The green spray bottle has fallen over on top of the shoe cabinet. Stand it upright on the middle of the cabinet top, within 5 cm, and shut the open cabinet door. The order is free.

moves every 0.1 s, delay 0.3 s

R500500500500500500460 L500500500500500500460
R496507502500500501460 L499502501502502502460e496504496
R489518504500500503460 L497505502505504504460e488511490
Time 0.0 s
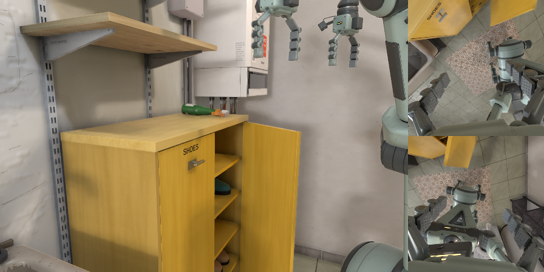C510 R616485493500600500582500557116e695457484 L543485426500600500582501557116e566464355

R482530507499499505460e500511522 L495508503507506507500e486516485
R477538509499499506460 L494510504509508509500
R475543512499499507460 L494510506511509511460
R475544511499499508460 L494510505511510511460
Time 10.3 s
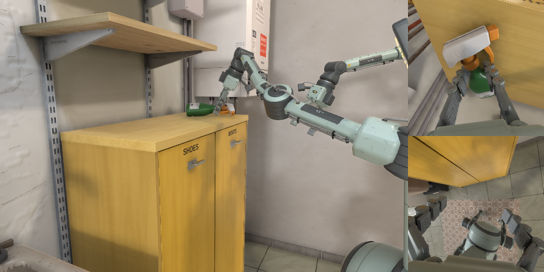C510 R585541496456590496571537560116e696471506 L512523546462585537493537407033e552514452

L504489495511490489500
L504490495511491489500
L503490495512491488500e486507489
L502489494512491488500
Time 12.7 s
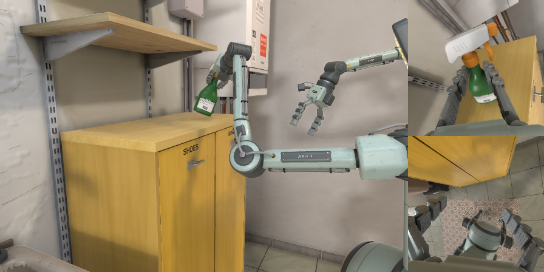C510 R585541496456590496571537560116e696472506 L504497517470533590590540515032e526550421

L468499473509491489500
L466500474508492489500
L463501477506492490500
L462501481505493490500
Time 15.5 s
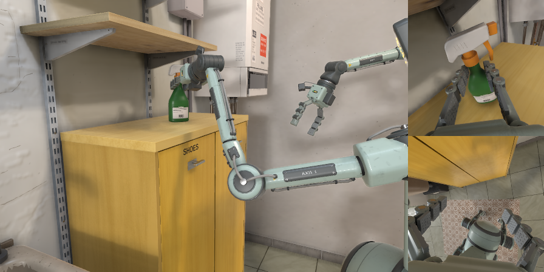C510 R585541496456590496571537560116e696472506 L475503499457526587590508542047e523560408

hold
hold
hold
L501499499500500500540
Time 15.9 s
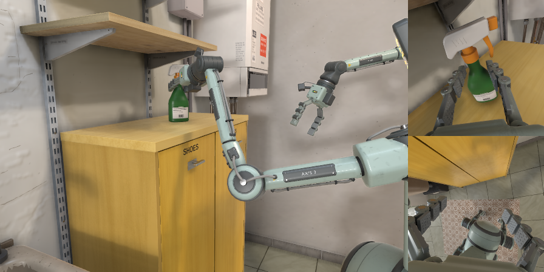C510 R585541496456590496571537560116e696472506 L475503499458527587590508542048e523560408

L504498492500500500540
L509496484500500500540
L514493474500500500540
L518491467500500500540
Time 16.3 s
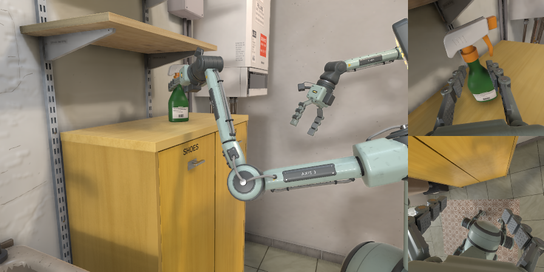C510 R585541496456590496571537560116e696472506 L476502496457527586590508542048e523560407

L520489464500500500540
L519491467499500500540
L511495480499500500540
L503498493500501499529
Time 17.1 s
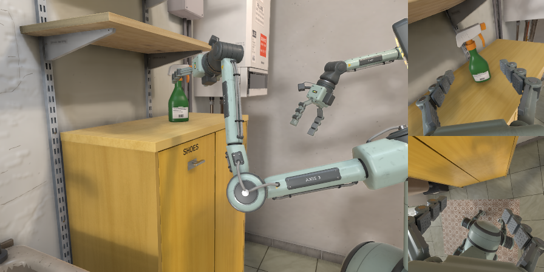C510 R585541496456590496571537560116e696472506 L486498479458527587590508542112e521561397

hold
hold
hold
hold
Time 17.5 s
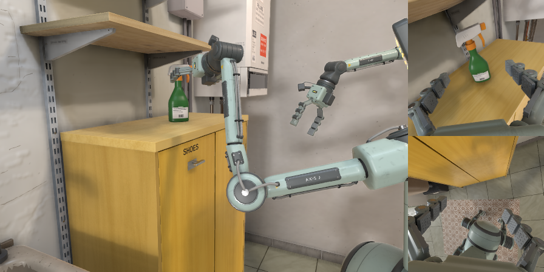C510 R585541496456590496571537560116e696472506 L486498479458527586590508542116e521561397

hold
hold
hold
hold
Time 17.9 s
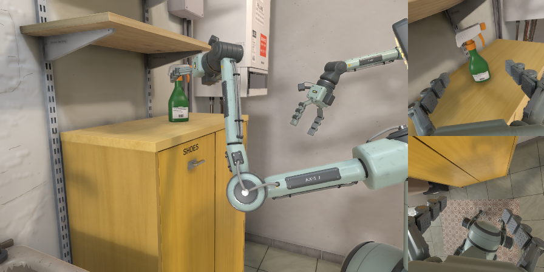C510 R585541496456590496571537560116e696472506 L486498479458527586590508542116e521561397

hold
hold
hold
hold
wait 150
done
